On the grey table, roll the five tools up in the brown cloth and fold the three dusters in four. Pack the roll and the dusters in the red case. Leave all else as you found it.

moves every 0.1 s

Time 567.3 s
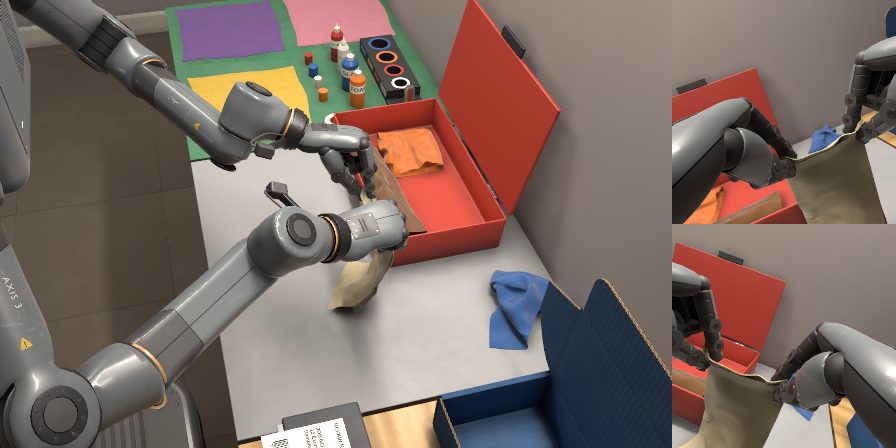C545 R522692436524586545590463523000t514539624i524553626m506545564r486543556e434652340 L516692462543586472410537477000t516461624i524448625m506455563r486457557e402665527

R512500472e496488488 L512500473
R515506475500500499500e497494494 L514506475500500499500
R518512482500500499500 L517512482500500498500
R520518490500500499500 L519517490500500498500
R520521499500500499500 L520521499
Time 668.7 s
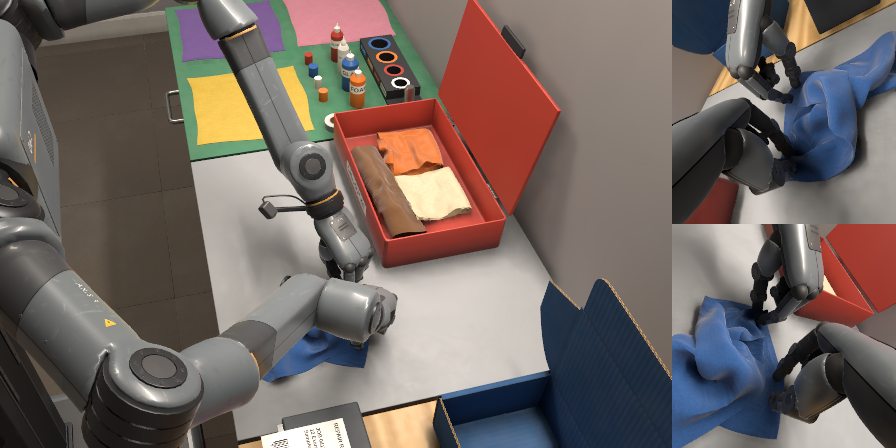C545 R515736424499600499540502592003t517531624i524558625m506544575r487540567e461644339 L507736452499600501430499572000t517460622i524445623m506455563r486457556e446629518

Rt500504500i500496500
Rt500504500i500496500
R500502500t500505500i500495500
R500503500t500505500i500495500
R501504499t500505500i500495499
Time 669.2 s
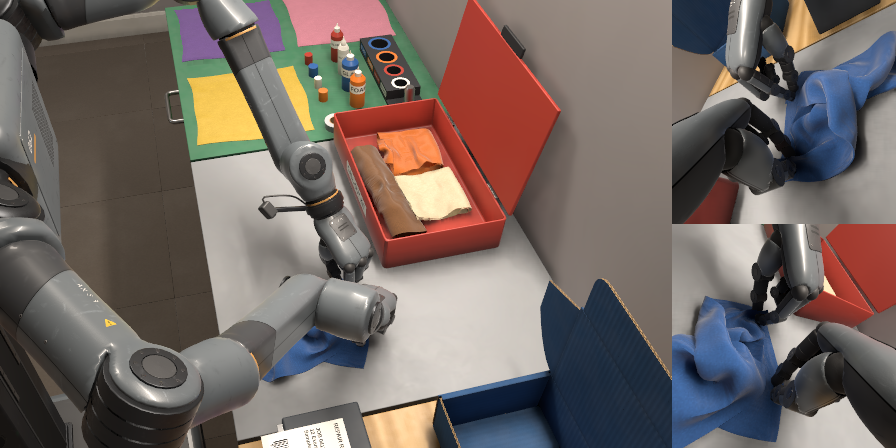C545 R515736424499600499540501592000t517538624i524552625m506544575r487540567e461644339 L507736452499600501430499572000t517460622i524444623m506455563r486457556e446629518

Rt500505500i500494498
R500504499t500505500 Li500504499
Rt500506500
Ri500499500
Rt501507498i500495499m500500499r500500499
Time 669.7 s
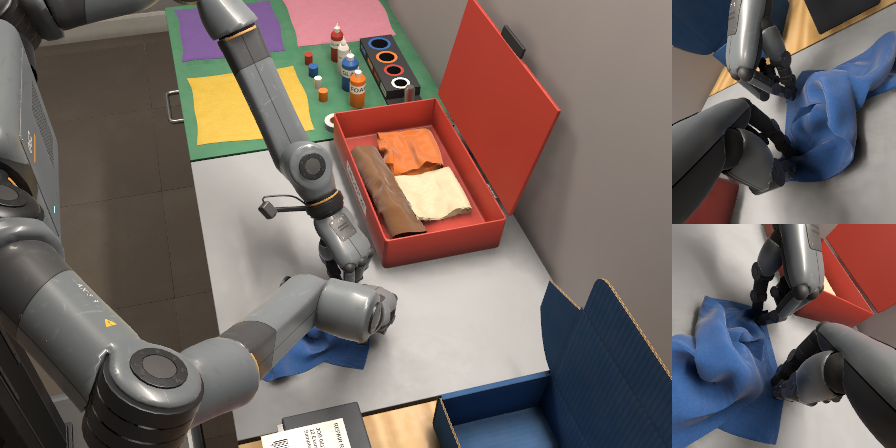C545 R515736424500600499540501592000t516541625i524551625m506544575r487540567e461644339 L507736452499600501430499572000t517460622i524445623m506455563r486457556e446629518

Rt502511496i499490496m500500497r500500497 Lt501496499
Rt502514495i499488495
R500504499i499488495m500500497r500500497
Rm500500497r500500497
Rt504511496m500500497r500500497
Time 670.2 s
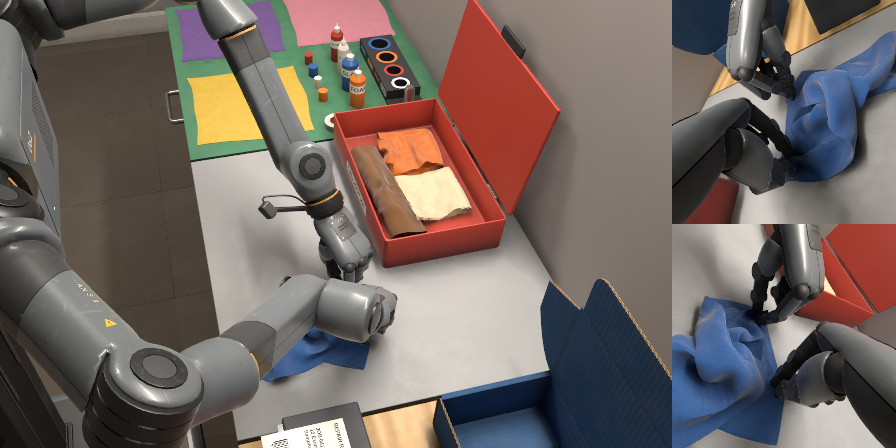C545 R515736424500600499540501592000t514544624i524550625m506544570r487541562e461644339 L507736452499600501430499572000t517460622i524445623m506455563r486457556e446629518

Rm500500497r500500497
Rm500500497r500500497
R500505498m500500497
Rm500500497r500501498
R500504498m500500497r500501498
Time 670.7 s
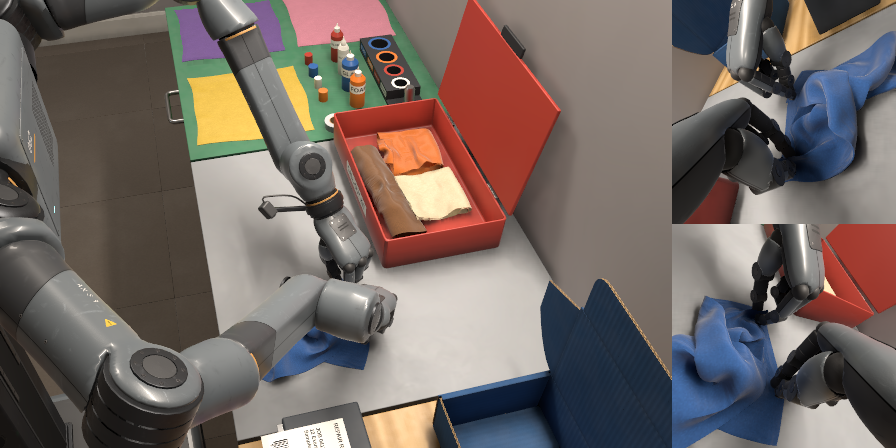C545 R515736424500600499540501592000t514544623i524549625m506544566r487541558e461645339 L507736452499600501430499572000t517460622i524445623m506455563r486457556e446629518

Rm500501498
Rm500501498r500501499
hold
Rr500501499
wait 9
R500502498
R500500498
R501496498
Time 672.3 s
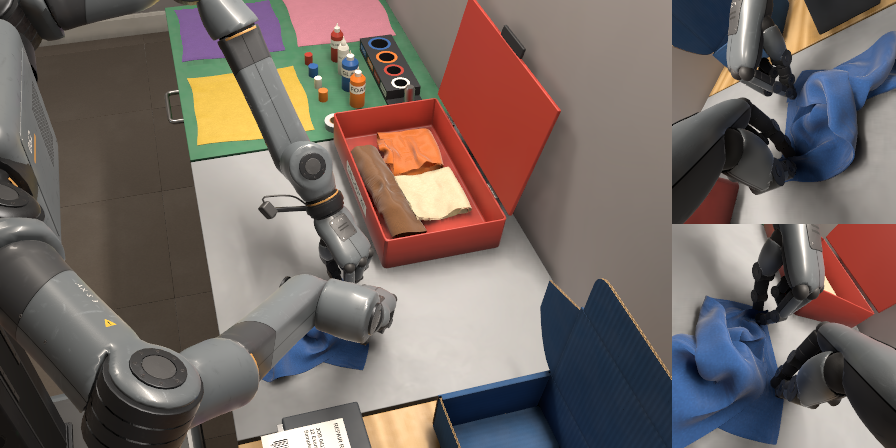C545 R515736424499600499540502592000t514544623i524549625m506545563r486543556e460644339 L507736452499600501430499572000t517460622i524445623m506455563r486457556e446629518

R501494499
R501496500
hold
R500500500
hold
Rt504501499i500498499m500499503r500499503
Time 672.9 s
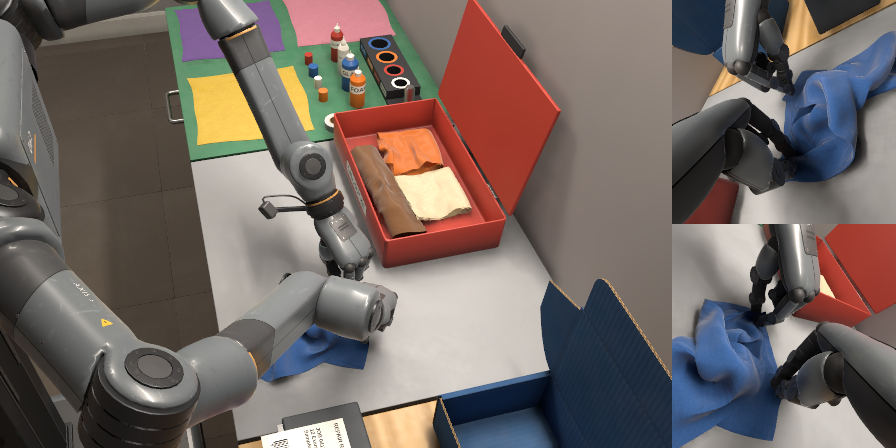C545 R515734423499600499540502592000t514544623i524549625m506545563r486543556e460643339 L507736452499600501430499572000t517460622i524445623m506455563r486457556e446629518

Rm500499505r500499505
R501498499500499500500t503498500i500502500m500499506r500499505
R500494496t502490501i501511502m500500506r500499505
R500494493501497499500t502482501i502521502m500500506r500499505
R499498491501493499500t501483500i501517500m500500505r500499505
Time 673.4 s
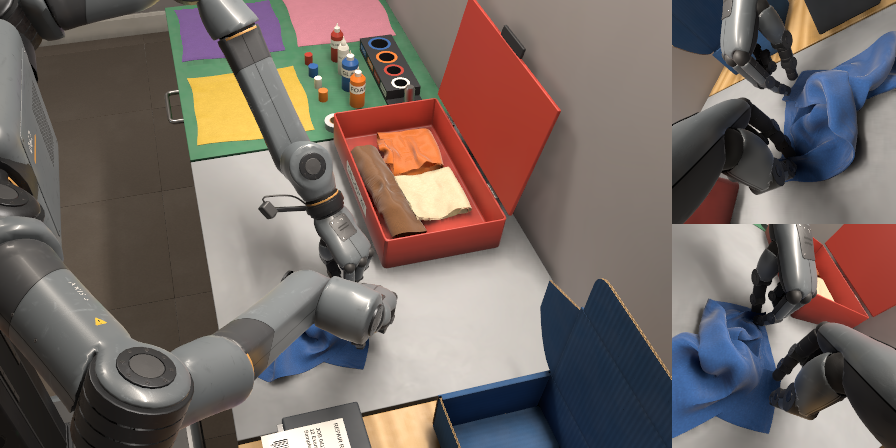C545 R515732421500600499536500593008t516529624i525565626m506544573r487541565e459641338 L507736452499600501430499572000t517460622i524445623m506455563r486457556e446629518

R499500490501494500500
R500501491
R501503494
R501503498
R500504500
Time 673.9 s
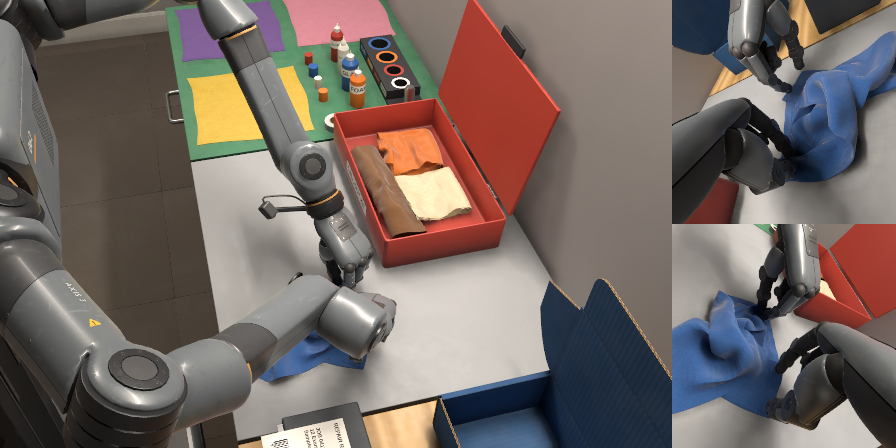C545 R515733418500600500532500595018t516522624i526570625m506543575r487540567e458640336 L507736452499600501430499572000t517460622i524445623m506455563r486457556e446629518

R500505500
R500505500
R501505500
R501504500
R500503500
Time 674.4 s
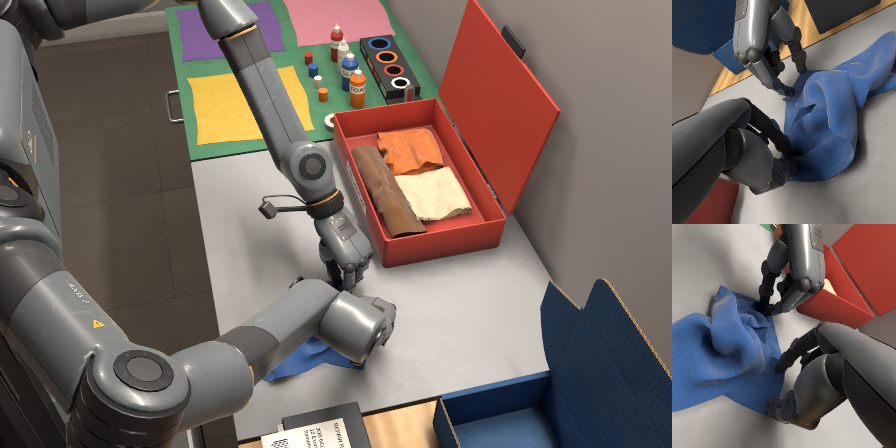C545 R515735418500600500533500595018t516522624i526570625m506543575r487540567e458642337 L507736452499600501430499572000t517460622i524445623m506455563r486457556e446629518

R500502500
hold
hold
R500501500
R500502500
R501504500
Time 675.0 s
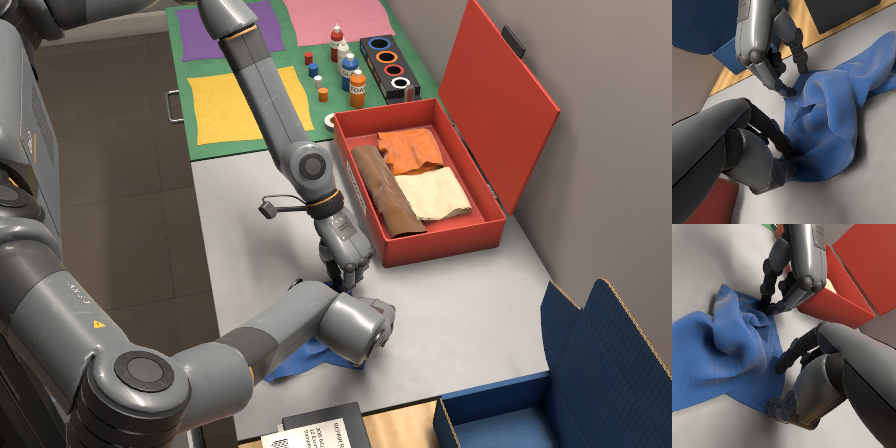C545 R515736418500600500533500595018t516522624i526570625m506543575r487540567e458642337 L507736452499600501430499572000t517460622i524445623m506455563r486457556e446629518

R501504500
R500505500
hold
hold
R500504499t501501500
Ri500502500
Rt501501500
hold
hold
Rt501501500
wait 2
Rt501505500i500497500
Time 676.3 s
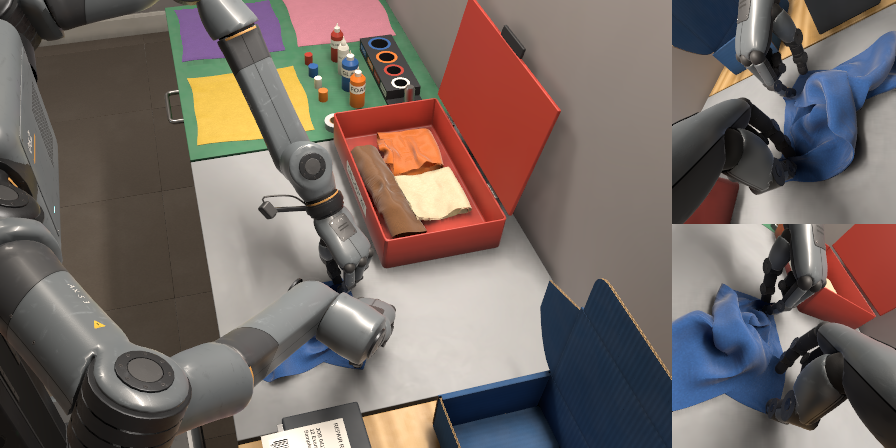C545 R515736418500600500532500595018t517522623i526570625m506543575r487540567e459642337 L507736452499600501430499572000t517460622i524445623m506455563r486457556e446629518

R501504501t500505500
R501504502i500496500
Rt500504500i500496500
R500504501t500504500i499496500
R500504502t500504500i499496500
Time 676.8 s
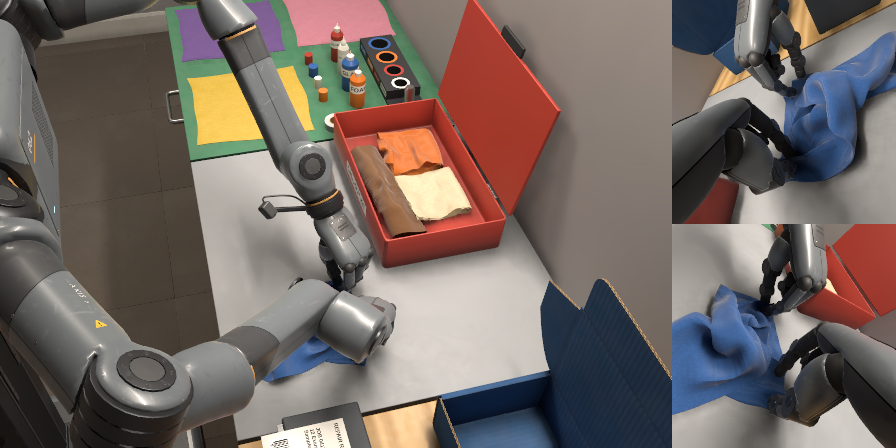C545 R515736419500600500532500595011t517527624i525566625m506543575r487540567e459642337 L507736452499600501430499572000t517460622i524445623m506455563r486457556e446629518

R501504502t500504500i499496500
R501504502t501504500i500496500
Rt501505500i500496500
R500504501t501505500i500496500
R500504501t500505500i499496500
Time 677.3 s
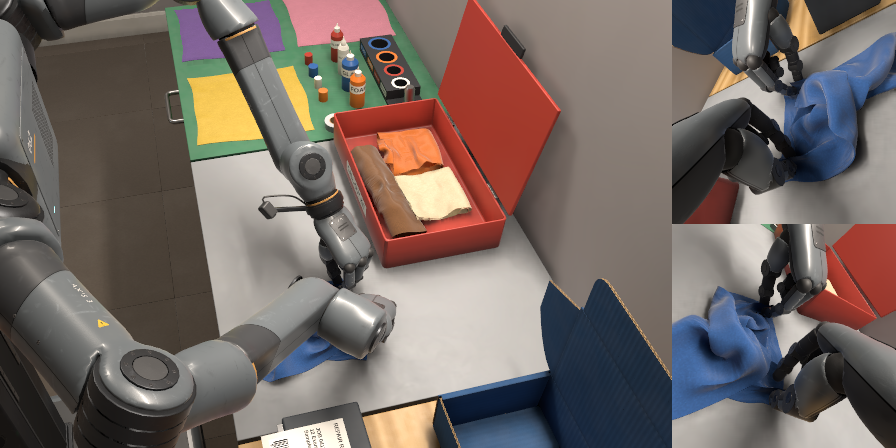C545 R515736420500600500532500595002t517533624i525559625m506543575r487540567e459643338 L507736452499600501430499572000t517460622i524445623m506455563r486457556e446629518

Rt500505500i500496500
Rt500505500i499496500
Rt500505500i499495500
Rt500506500i499495500
Rt501507500i500494499
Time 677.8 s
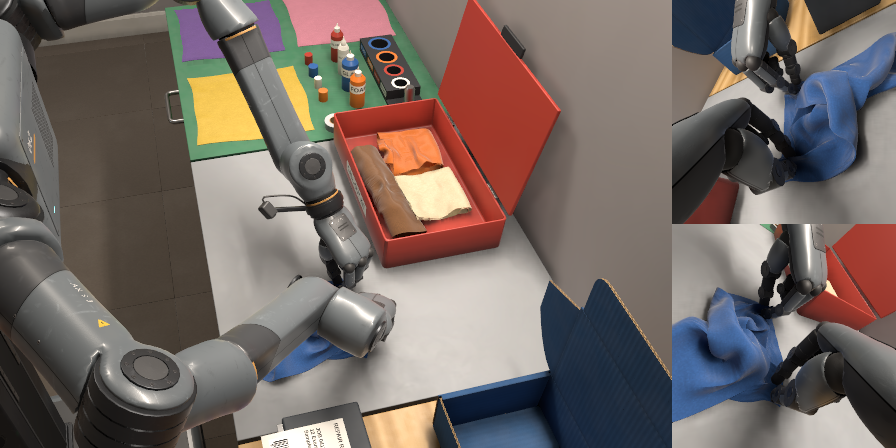C545 R515736420500600500532500595000t516537625i524554626m506543575r487540567e460643338 L507736452499600501430499572000t517460622i524445623m506455563r486457556e446629518

Rt501503499i499493498
Rt501508498i499492498r500500499
Rt502512496i499488496m500500498r500500497
R501504499t502516495i499486495m500500497
Rt502517495m500500497r500500497
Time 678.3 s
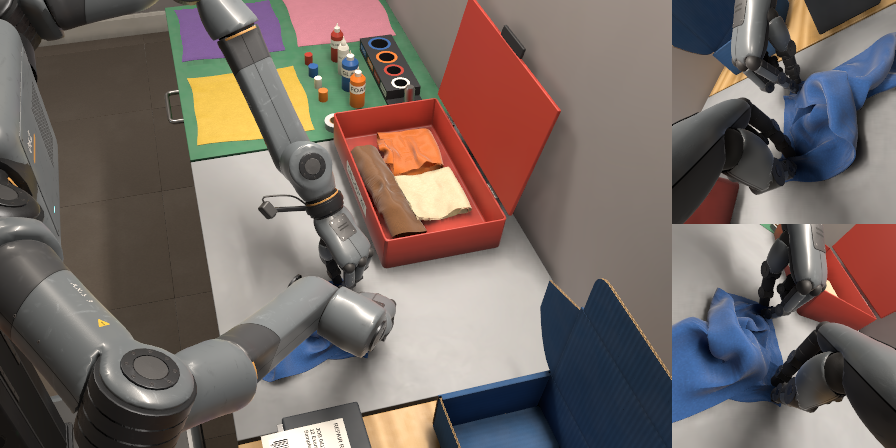C545 R515736420500600500532500595000t516537625i524552625m506544573r487540564e460643338 L507736452499600501430499572000t517460622i524445623m506455563r486457556e446629518

Rm500500497r500500497
R500504499m500500497r500500497
Rm500500497r500500497
Rm500500497r500500497
R501503499i499486495m500500497 L500502500
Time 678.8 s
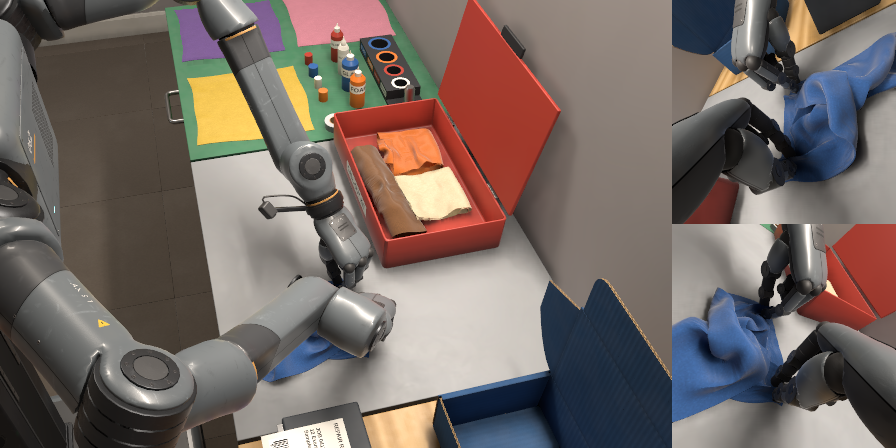C545 R515736420500600500532500595000t514539625i524552625m506544568r487540560e460643338 L507736452499600501430499572000t517460622i524445623m506455563r486457556e446629518

R501499499m500500497r500501498e500496501 L500498500e500498501
R500492499m500500497r500501498e501489501 L500492500e500491501
R500484500e500483500 L501483500e500484501
R499477500t505516495i499489495m500501498r500501499e499480499 L500476500i500504499e500478500
R499475500e499479499 L499475500e500477500
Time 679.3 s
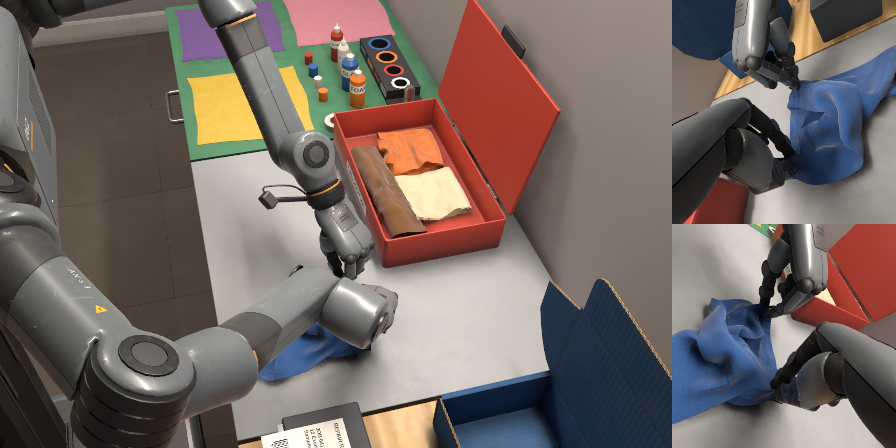C545 R515729420500600500532500595000t512539624i523546623m506544564r487542557e459636338 L507729452499600501430498572000t517460622i524445623m506455563r486457556e446622518

R500477500r500501499e500478500 L499477500t501495499e500478500
R501479500e500480500 L500480500i500505498e500480500
R500482500e500482500 L501482500e501483499
R499482500t506514496e500481500 L500482500e500482500
R500482500e501482501 L500482500t500494498e500483500
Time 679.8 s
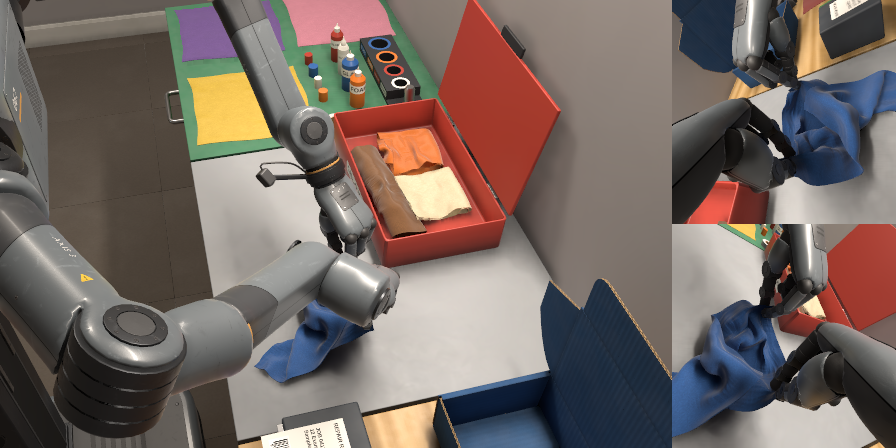C545 R515718420500600500532500595000t512542624i523547624m506545563r486542556e459625338 L507718452499600501430498572000t517460622i524445623m506455563r486457556e446610518

R500483500e500484500 L500483500e500484500
R500484500e500485500 L500484500e500484500
R500485500e500484501 L500484500e500485501
R500483500e500483500 L500483500e500483500
R499483500e500483500 L499483500e501484499
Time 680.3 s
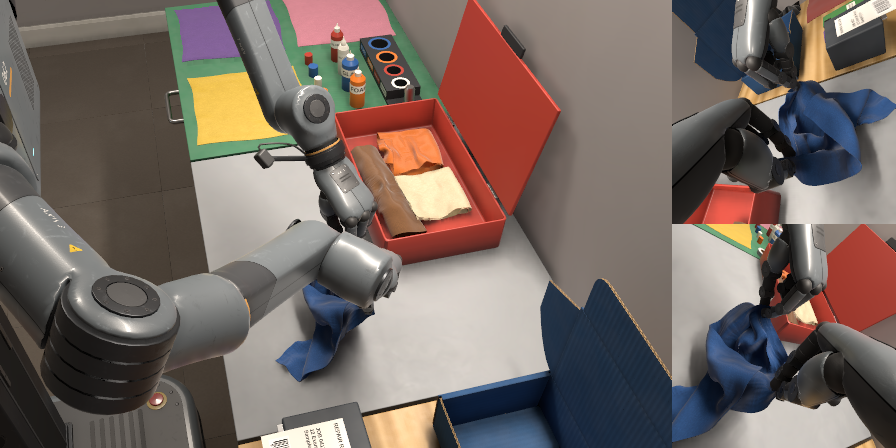C545 R515708420500600500532500595000t512542624i523547624m506545563r486542556e459615338 L507708452499600501430498572000t517459622i524445623m506455563r486457556e446601518

R499482500e500482500 L499482500e501483499
R500482500e501481501 L500482500e501484500
R500486500e502483502 L500486500e501487501
R500493501e502490502 L500493501e500491501
hold
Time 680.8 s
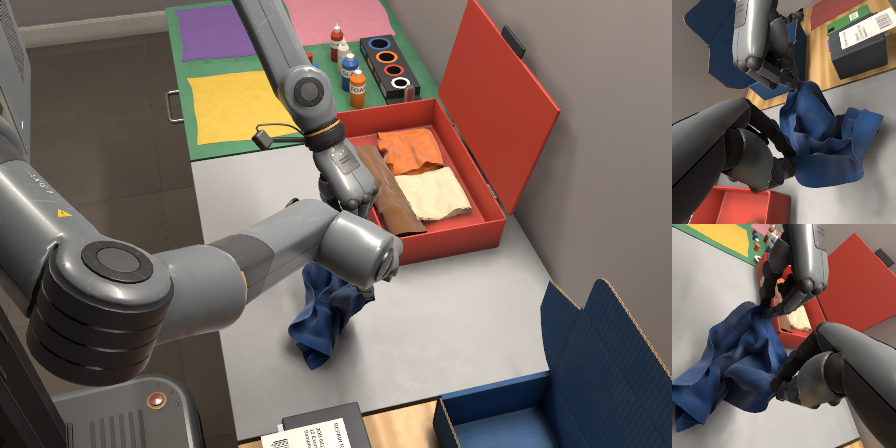C545 R515701420500600500532500595000t512542624i523547624m506545563r486542556e460607338 L507700452499600501430499572000t517459622i524445623m506455563r486457556e446593518

hold
hold
hold
hold
R500499500
hold
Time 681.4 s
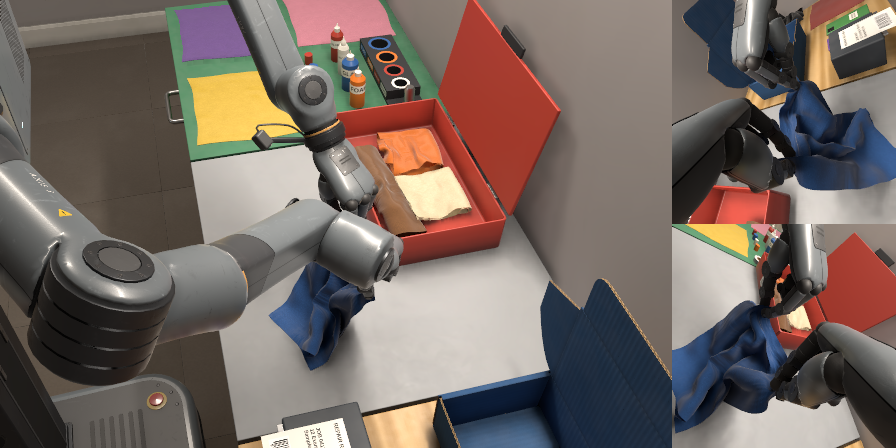C545 R515701420500600500532500595000t512542624i523547624m506545563r486542556e460607338 L507701452499600501430498572000t517459622i524445623m506455563r486457556e446593518

hold
hold
R499497499 L499497500
R497494499499499500500 L497494500500501500500
R495489500499497500500 L495489500500502500500
R493485500500496500500 L492485501500503500500
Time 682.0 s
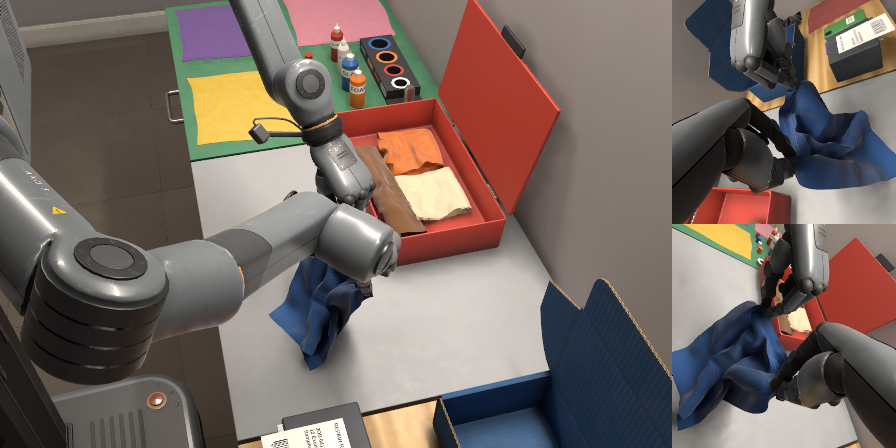C545 R514697420500600499530501595000t512542624i523547624m506545563r486542556e459605337 L505697452499600501432499573000t517459622i524445623m506455563r486457556e446591519

R490482500500495500500 L490482502500504499500
R488480501500495500500 L487480502500505500500
R487480502500495500500 L486479502499505500500
R485481501499494501500 L485481503499505500500
R484482502499493501500 L484483504500505501500
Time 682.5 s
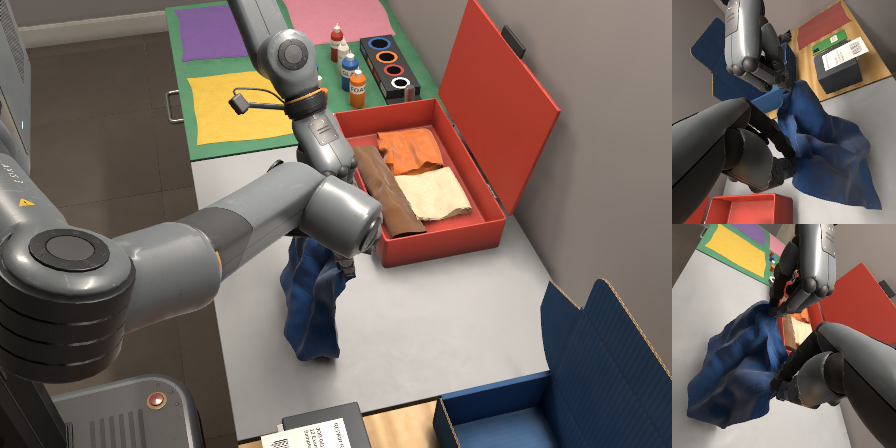C545 R507687420500600499520501598000t512543624i523547624m506545563r486542556e455599334 L498687453500600500439500579000t517459622i524445623m506455563r486457556e442582524

R483484503500493502500 L483484505500505502500
R482485503500494503500 L482486505499505502500
R481486504499494503500 L481487505499505502500
R480487505499494502500 L481488506500505503500
R480489506500494502500 L480489507500505503500
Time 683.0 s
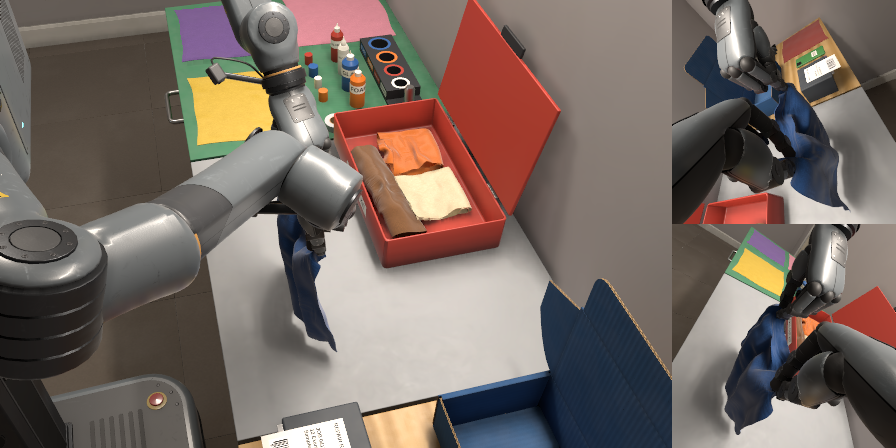C545 R496679422497600498508502600000t512543624i523547624m506545563r486542556e452595332 L488679456496600500447498585000t516459622i524445623m506455563r486457556e436573528

R479491505500494503500 L479491507499505503500
R478494505499494503500 L478493507499505503500e490496513
R478497507499495503500 L478496507499504503500
R478500507500496504500 L478500508499503503500
R478502507500497504500 L478502508499503504500
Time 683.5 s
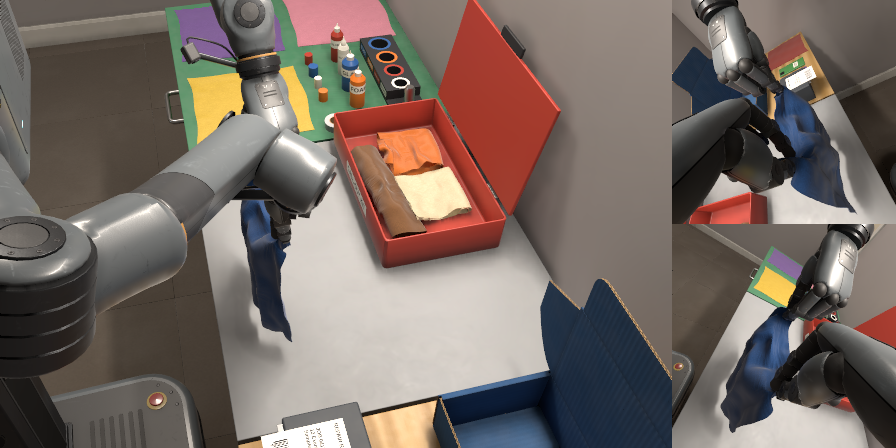C545 R484677426491600497498503600000t512543623i523547624m506545563r486542556e451594332 L475677460491600498454498589000t517459622i524445623m506455563r486457556e430571535

R478503507499498504500 L478503507499503504500
R478504507499498504500 L478504507499502504500
R478504507500498504500 L478505507499502504500
R478505507500498504500 L478506507499502504500
R478506507499498503500 L478506507499502504500
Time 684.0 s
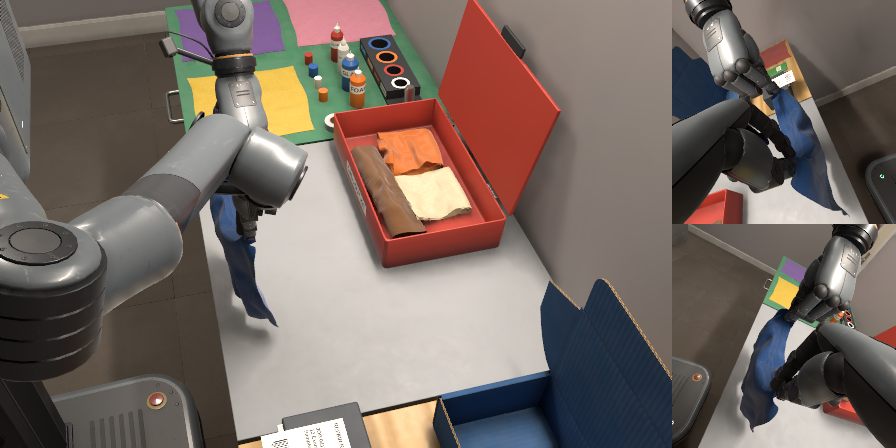C545 R471679429484599495494504600000t511543623i523547624m506545563r486542556e452595332 L463680463484599496458496590000t516459622i524445623m506455563r486457556e426572541

R478507506499498503500e504502503 L479506507499502503500
R480507506500499503500 L479507506499501503500
R485506504500500502500 L484506504
R489505502 L490505503500500501500
R490506503500499501500e500513499 L492505502500501501500
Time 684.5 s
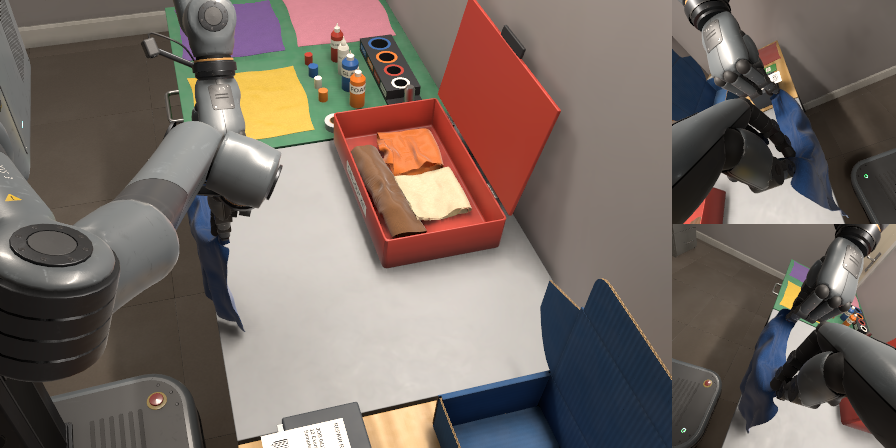C545 R462683432481598494492505600000t511543623i523547624m506545563r486542556e453597333 L454683466480598495459496591000t516459622i524445623m506455563r486457556e423574545

R491506504500498502500e496530494 L492505502
R492505502500500501500e486543490 L492505502500500501500
R491507501e479553490 L489507502500500502500
R488510501499501501500e476557493 L486509503
R487511501e475554498 L486511503500500501500
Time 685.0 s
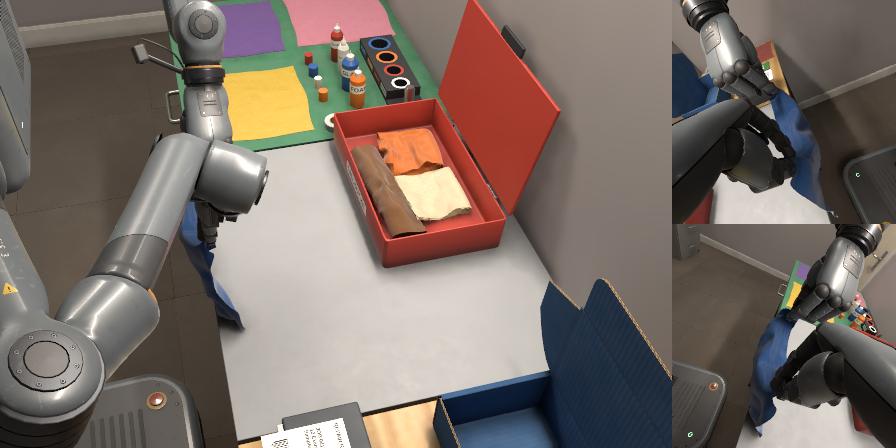C545 R456687433478597493491505600000t511543623i523547624m506545563r486542556e445621329 L448687467478597496460495591000t516459622i524445623m506455563r486457556e422576547

R487512502500501501500e477542501 L487512503499500501500
R489511502e483529503 L489511503499500501500
R493507502499500501500e491517503 L493507502500500501500
R496504501e497508502 L496504501
R498502500 L498502500
